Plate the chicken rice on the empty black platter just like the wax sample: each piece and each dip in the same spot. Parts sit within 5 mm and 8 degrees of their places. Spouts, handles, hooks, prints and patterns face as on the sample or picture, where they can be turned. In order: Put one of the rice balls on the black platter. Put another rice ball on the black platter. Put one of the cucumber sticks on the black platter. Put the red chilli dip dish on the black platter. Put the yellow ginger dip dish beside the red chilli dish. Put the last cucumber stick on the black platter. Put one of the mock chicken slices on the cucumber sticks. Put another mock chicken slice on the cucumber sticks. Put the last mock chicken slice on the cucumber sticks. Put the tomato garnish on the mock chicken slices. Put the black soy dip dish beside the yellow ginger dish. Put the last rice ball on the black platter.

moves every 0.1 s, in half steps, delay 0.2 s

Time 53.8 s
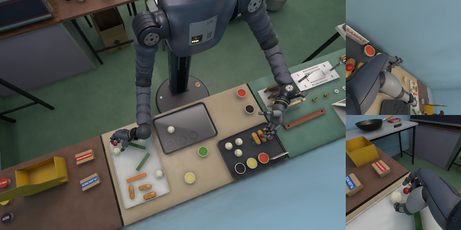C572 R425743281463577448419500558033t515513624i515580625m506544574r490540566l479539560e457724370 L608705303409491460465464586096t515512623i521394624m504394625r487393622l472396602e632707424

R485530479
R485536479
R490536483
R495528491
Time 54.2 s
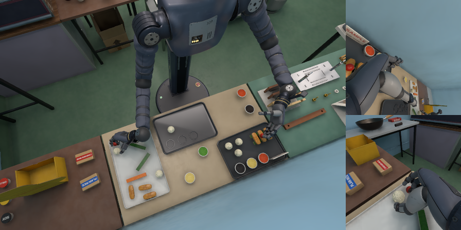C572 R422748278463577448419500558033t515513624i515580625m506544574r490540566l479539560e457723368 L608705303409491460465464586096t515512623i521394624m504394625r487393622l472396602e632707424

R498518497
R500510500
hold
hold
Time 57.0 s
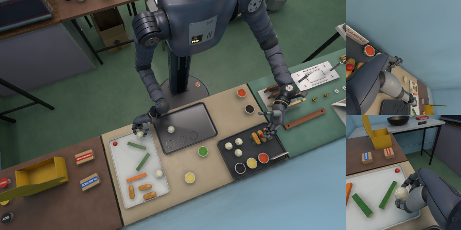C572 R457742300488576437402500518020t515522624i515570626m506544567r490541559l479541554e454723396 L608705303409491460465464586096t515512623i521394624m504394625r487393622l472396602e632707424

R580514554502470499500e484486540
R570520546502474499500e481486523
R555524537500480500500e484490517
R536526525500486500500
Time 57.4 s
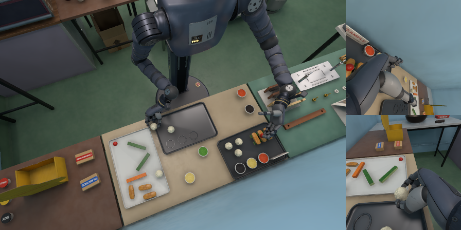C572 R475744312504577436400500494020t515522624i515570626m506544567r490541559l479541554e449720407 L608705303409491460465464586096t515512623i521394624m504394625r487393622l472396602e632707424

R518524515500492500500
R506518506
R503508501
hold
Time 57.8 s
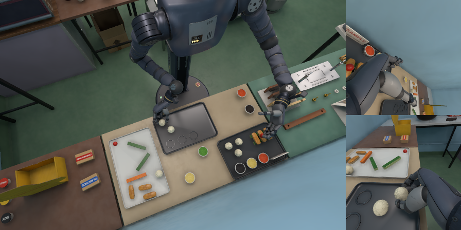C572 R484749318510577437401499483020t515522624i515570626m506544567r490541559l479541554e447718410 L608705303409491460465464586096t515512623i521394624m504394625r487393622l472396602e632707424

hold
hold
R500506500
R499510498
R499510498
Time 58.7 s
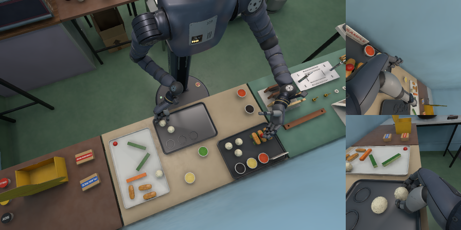C572 R484752318511577437401500483020t515522624i515570626m506544567r490541559l479541554e447718410 L608705303409491460465464586096t515512623i521394624m504394625r487393622l472396602e632707424

R500500500t500503499i501497499
Rt499500500i500499500
Rt500498500i500502500
R500498500t500497500i500503500
R500492500t500496500i500504500
R499484498t500494500i500507500m500500502r500500502l500500501
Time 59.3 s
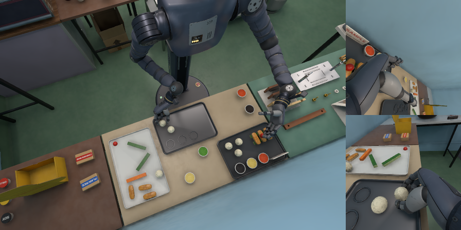C572 R484752318511577437402500483022t515520624i515571626m506544567r490541559l479541554e447718410 L608705303409491460465464586096t515512623i521394624m504394625r487393622l472396602e632707424

R495474489t500497500m500500504r500499504l500499503
R489466474500502500500i500503500m500500506r500499505l501498503e500508477
R479468450502514499500r500499504l501498503e521520454
R472476428502526499500m500500503l500500502e547530434
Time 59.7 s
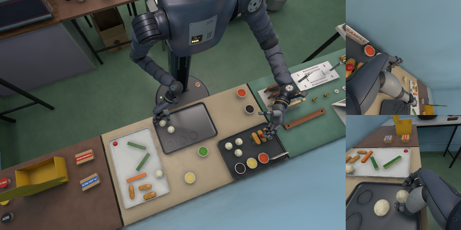C572 R483748317511577437401500483030t515515624i515578626m506543570r490541562l478540556e448718409 L608705303409491460465464586096t515512623i521394624m504394625r487393622l472396602e632707424

R471484422503532498500r500500502l500500502e559530427
R471490426504534500500m500500501e558524422
R473494432503534501500e555518422
R474496434503534501500e553510421
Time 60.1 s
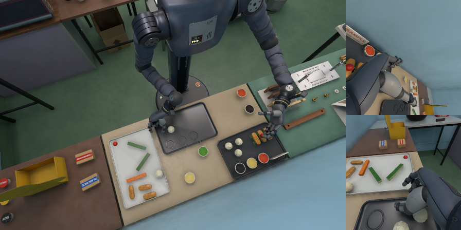C572 R477743302499578437400501502030t515515624i515578626m506543573r490540565l479539559e455724397 L608705303409491459465464586096t515512623i521394624m504394625r487393622l472396602e632707424

R473498432502534499500e551504418
R473500430503534498500e547496415
R473502430504534500500e542490411
R472502428503532501500e536484410
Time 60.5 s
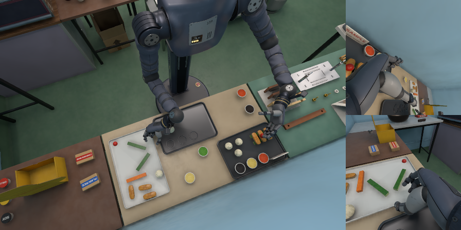C572 R470743287484579441404501528030t515515624i515578626m506543574r490540566l479539559e467726379 L608705303409491459465464586096t515512623i521394624m504394625r487393622l472396602e632707424

R474506434502528499500e528480420
R476508445502522499500
R481508460502514499500
R487508475500508500500
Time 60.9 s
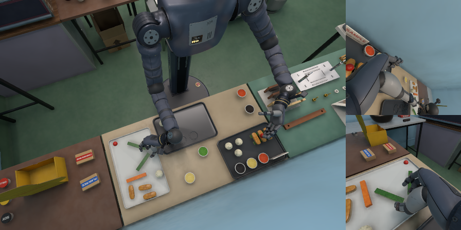C572 R464744272471581449413500549030t515515624i515578626m506543574r490540566l479539559e475723360 L608705303409491459465464586096t515512623i521394624m504394625r487393622l472396602e632707424

R494506490
hold
hold
hold
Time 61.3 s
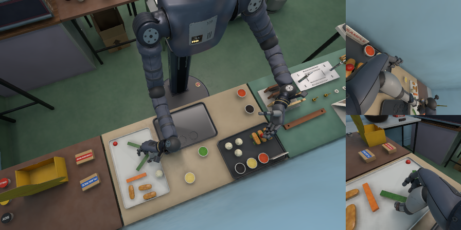C572 R462746267468581450416500554030t515515624i515578626m506543574r490540566l479539559e477720353 L608705303409491460465464586096t515512623i521394624m504394625r487393622l472396602e632707424

R500502500t500504500i500495500
R499506498t500505500i500494500
R494516490t500505500i500493500
R489526481t500504500i500495500
R488534479t500504500
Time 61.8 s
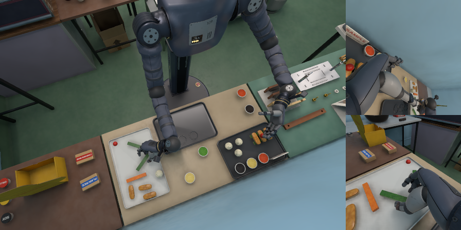C572 R462746267468581450416500554026t515518624i515575626m506543574r490540566l479539559e477720353 L608705303409491460465464586096t515512623i521394624m504394625r487393622l472396602e632707424

R491534485t500499500i500497499
R495528491t501504499i501494498m500500499r500500499l500501499
R498518497t500502500i500499500m500500501r499500500l500500501
R500508500m500500501l500500501
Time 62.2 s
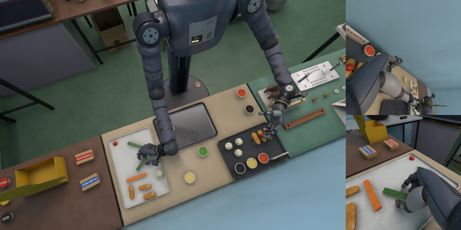C572 R459753263468581450416500554019t515522624i515570626m506543574r490540566l479539559e477719350 L608705303409491460465464586096t515512623i521394624m504394625r487393622l472396602e632707424

Rr500500501
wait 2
Rt500504500i500495500
Rt500505500i500494500
Rt500505500i500494500
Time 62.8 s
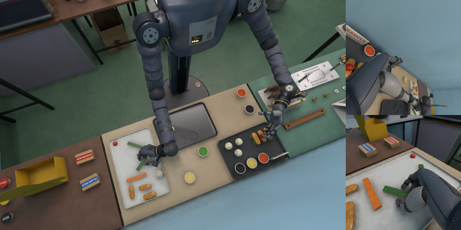C572 R459755263468581450416500554017t515524624i515569626m506543574r490540566l478539560e477719350 L608705303409491460465464586096t515512623i521394624m504394625r487393622l472396602e632707424

Rt500504500i500493500
Rt500504500i501494500
Rt500504500i501493500
Rt500502499i501496498
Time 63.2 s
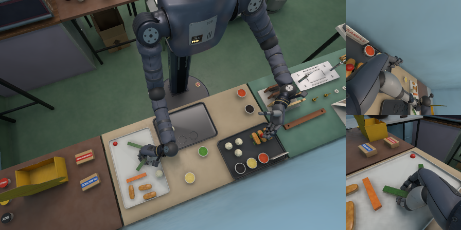C572 R459755263468581450416500554008t515529624i515562626m506543574r490540566l478539560e477719350 L608705303409491460465464586096t515512623i521394624m504394625r487393622l472396602e632707424

Rt500506498i501492497m500500497r500500498l501501498
R501498502t501508498r500500497
R507478508500496500500t501509498m500500497l501500497
R516456514500490500500m500500497r500500497l500500497
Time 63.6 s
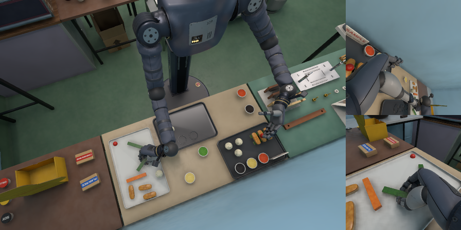C572 R459755263468581450416500554006t515530624i516559625m506543574r490540566l479539559e477719350 L608705303409491460465464586096t515512623i521394624m504394625r487393622l472396602e632707424

R527452526500480500500i501493498m500500497r500500497
R535460535500468500500m500500497r500500497l500500498
R538472540500464500500m500500497r500500497l500501498e469520556
R538480540500462500500
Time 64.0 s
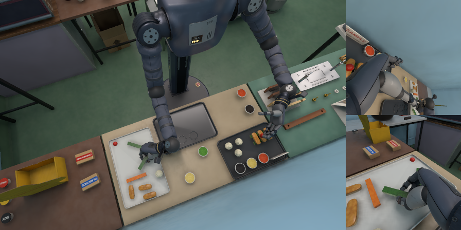C572 R463748266473581448412500547006t515531624i516559626m506544570r490540562l479540556e476721355 L608705303409491460465464586096t515512623i521394624m504394625r487393622l472396602e632707424

R539486537501462502500m500500497r500501498l500501498
R538488535500462500500
R537490534500462500500
R534492533500462500500m500501499r499501499e457500540
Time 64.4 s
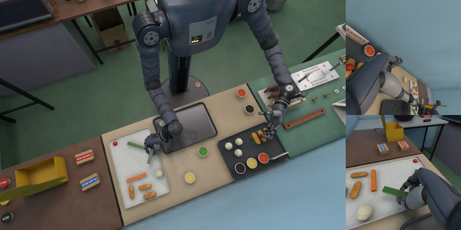C572 R472743274488581443402500520006t515531624i516559626m506544567r490540559l478541554e470725367 L608705303409491460465464586096t515512623i521394624m504394625r487393622l472396602e632707424

R533496531500462500500e444496532
R533496531500462500500e446494531
R533496531500462500500e453492531
R533496531499464498500e455490530
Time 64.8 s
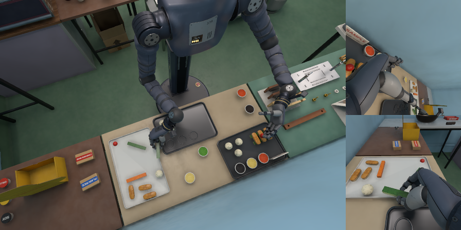C572 R481741282505581442400500491006t515531624i516559626m507545565r490542558l478541553e460725376 L608705303409491460465464586096t515512623i521394624m504394625r487393622l472396602e632707424

R532498530499464498500
R532500530500462500500
R531498528500462500500
R533498527500462500500
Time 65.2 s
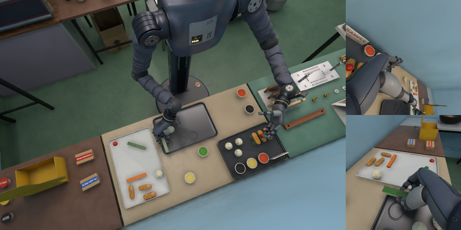C572 R489741289522581445407500463006t515531624i516559626m507545565r490542558l478541553e450723383 L608705303409491460465464586096t515512623i521394624m504394625r487393622l472396602e632707424

R533500527500462500500e450480507
R531500528500462500500e448476503
R531500528500462500500e452476501
R533500527500462500500e454476498
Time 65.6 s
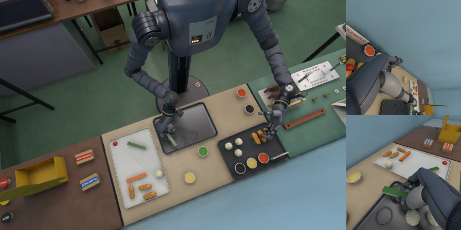C572 R496741295536581454421500438006t515531624i516559626m507545565r490542558l478541553e440720386 L608705303409491460465464586096t515512623i521394624m504394625r487393622l472396602e632707424

R533502527502462499500e455474492
R533500527501462497500e458474488
R534502529499462498500e460474484
R534504529500462500500
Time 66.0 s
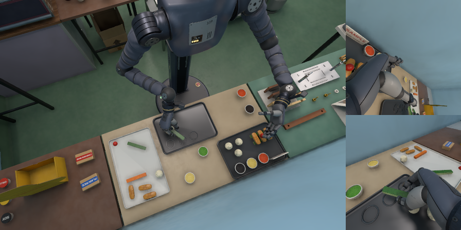C572 R504741302548581466442500418006t515531624i516559626m507545565r490542558l478541553e431714385 L608705303409491460465464586096t515512623i521394624m504394625r487393622l472396602e632707424

R534502529500462500500
R536502528500462500500
R537504529500462500500
R539506530500462500500
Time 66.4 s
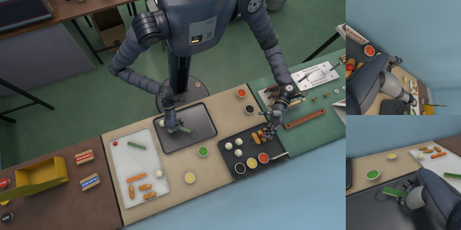C572 R512741309556581481468500405006t515531624i516559626m507545565r490542558l478541553e423709382 L608705303409491460465464586096t515512623i521394624m504394625r487393622l472396602e632707424

R539508530500462500500t502508498r500501499
R539510530502462499500
R540512532502462499500e494484455
R543516532500464500500e501488455
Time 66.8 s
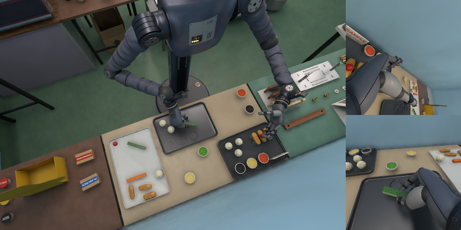C572 R521743316558581498497500400006t515531624i516559626m507545565r490542558l478541553e419705375 L608705303409491460465464586096t515512623i521394624m504394625r487393622l472396602e632707424

R542524531500464500500e507494458
R536532528500466500500e510498463
R523532519500476500500e508500474
R511524510500486500500
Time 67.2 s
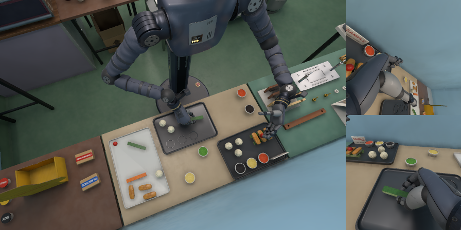C572 R530747324557581514525500403006t516531624i516559626m507545565r490542557l478541553e420703365 L608705303409491460465464586096t515512623i521394624m504394625r487393622l472396602e632707424

R504514502
R500504500
hold
hold
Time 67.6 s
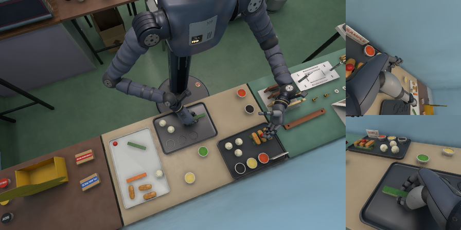C572 R533752326554581521537500407006t516531624i516559626m507545565r490542557l478541553e421703361 L608705303409491460465464586096t515512623i521394624m504394625r487393622l472396602e632707424

R502506499
R503510498500498500500
R502510499
R500506500
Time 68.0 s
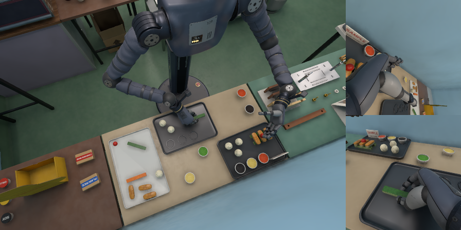C572 R533753326554581521536500407006t516531624i516559626m507545565r490542557l478541553e421703362 L608705303409491460465464586096t515512623i521394624m504394625r487393622l472396602e632707424

R501504502
hold
hold
hold
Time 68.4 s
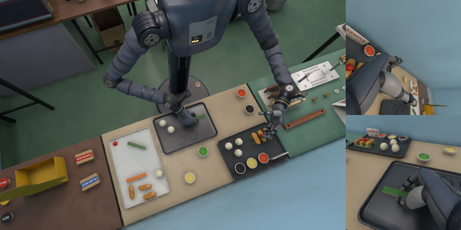C572 R534754326554581522537500407006t516531624i516559626m507545565r490542557l478541553e422704362 L608705303409491460465464586096t515512623i521394624m504394625r487393622l472396602e632707424

R500498500t500504499i500496499
Rt500499500i500499500
Rt500498500i500501500
R500498500t500497500i500503500
R500492500t500497500i499504500
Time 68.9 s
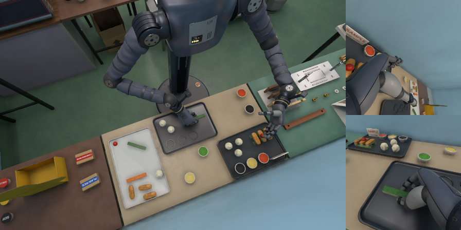C572 R534754326554581522537500407007t516530624i516560626m507545565r490542557l478541553e422704362 L608705303409491460465464586096t515512623i521394624m504394625r487393622l472396602e632707424

R503486501t500493500i499510500m500500502r500500502l500500502
R518480510t500486500i500517500m500498504r500500503l500499504
R540476523502498499500t500479500i500522500m500499503r500500504
R565476538502494499500t499484500i500517500m500498504r500498506l500500503
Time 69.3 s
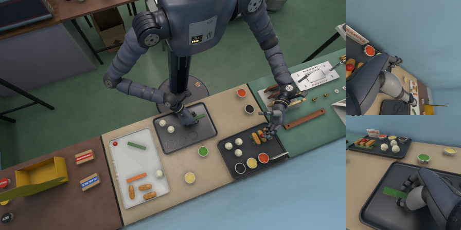C572 R534753326554581522537500407014t516526624i515565626m507545565r490542558l478541553e421704361 L608705303409491460465464586096t515512623i521394624m504394625r487393622l472396602e632707424

R585478547501490497500m500500506
R592484552501488497500l501500502e576546498
R594486551501488497500r500500502e581542495
R594488551501486497500e585538497
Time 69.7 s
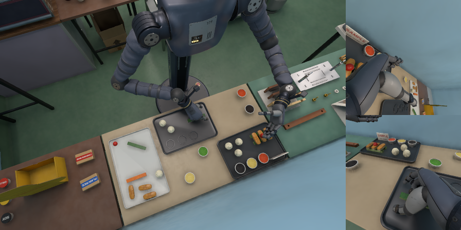C572 R547748334554580525541500409043t515506625i515586626m507543571r490541564l478540557e431711362 L608705303409491460465464586096t515512623i521394624m504394625r487393622l472396602e632707424

R593488553502486496500l500499501e586532499
R593490553502486496500
R592492552501486497500
R592492552502486499500
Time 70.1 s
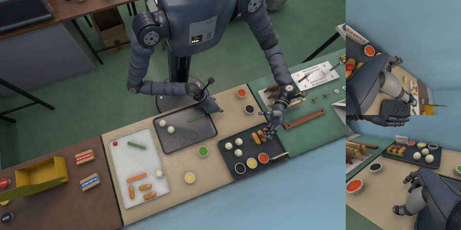C572 R568745346553579531550500414045t515505625i515587626m507543574r490540566l479540559e450720361 L608705303409491460465464586096t515512623i521394624m504394625r487393622l472396602e632707424

R590494551503488498500
R579496545502490496500e576506505
R565502538501492497500e561502505
R546504526e543500509
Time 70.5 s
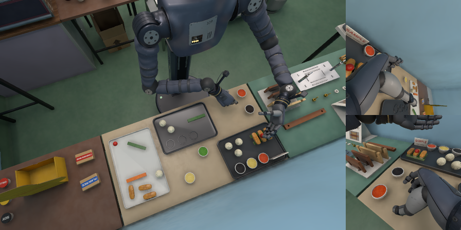C572 R588743357551577538559500419045t515505625i515587626m507543574r490540566l478539559e470724363 L608705303409491459465464586096t515512623i521394624m504394625r487393622l472396602e632707424

R529506517500498500500
R512506509
hold
hold
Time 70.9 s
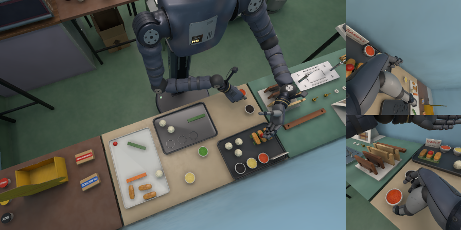C572 R599744364550577540562500422045t515505625i515587626m507543574r490540566l478539559e480724364 L608705303409491460465464586096t515512623i521394624m504394625r487393622l472396602e632707424

hold
hold
R510514508
R519530516
R522536517
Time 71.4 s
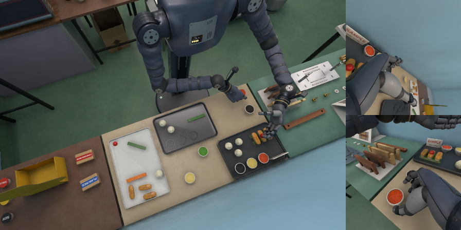C572 R600745364550577540562500422045t515505625i515587626m507543574r490540566l478539559e481724364 L608705303409491460465464586096t515512623i521394624m504394625r487393622l472396602e632707424

R517536513
R509528506
R502518503
R500510500
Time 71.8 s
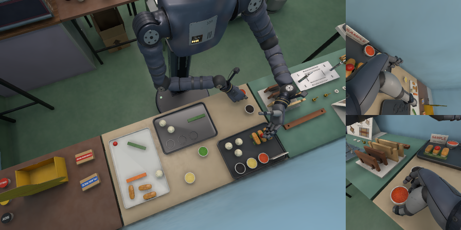C572 R604752367550577540562500422045t515505625i515587626m507543574r490540566l478539559e484724368 L608705303409491460465464586096t515512623i521394624m504394625r487393622l472396602e632707424

hold
hold
hold
Rt500504500i500498500
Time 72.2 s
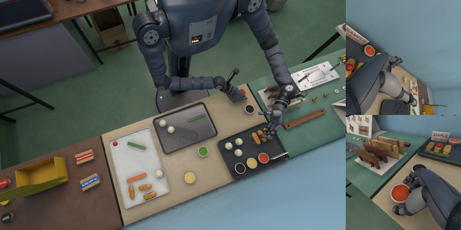C572 R604754368550577540562500422045t515505625i515587626m507543574r490540566l478539559e484725369 L608705303409491460465464586096t515512623i521394624m504394625r487393622l472396602e632707424

hold
Rt500504500
Rt500504500i500498500
hold
Rt500503500i500498500
Rt500503500i500498500
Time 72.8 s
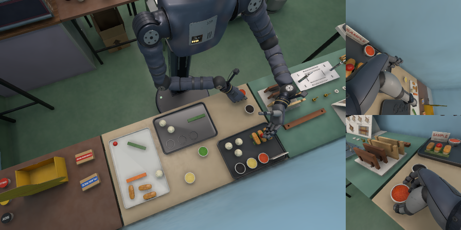C572 R604754367550577540562500422038t515511625i515584626m507543574r490540566l478539559e484725369 L608705303409491460465464586096t515512623i521394624m504394625r487393622l472396602e632707424

Rt500503500
Rt500503500i500497500
Rt500504500
Rt500499500i500501500
Rt501504499i501497499m500500499r500500499
Rt501508499i501493499m500500497r500500497l501501497
hold
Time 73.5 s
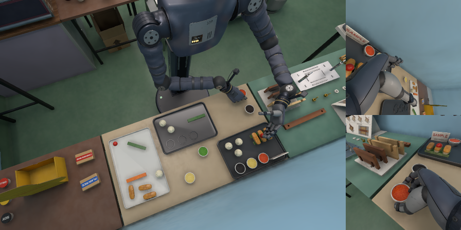C572 R604754367550577540562500422034t515514625i515583626m507543574r490540566l478539559e484725369 L608705303409491460465464586096t515512623i521394624m504394625r487393622l472396602e632707424

R492488495t500509499i500491499m500500497r500500497
R481466484500504500500m500500497r500500497l501501498
R460456466499512498500m500500497l500500498
R436460448502524499500t501509499m500500497r500500497l500500498e447506504
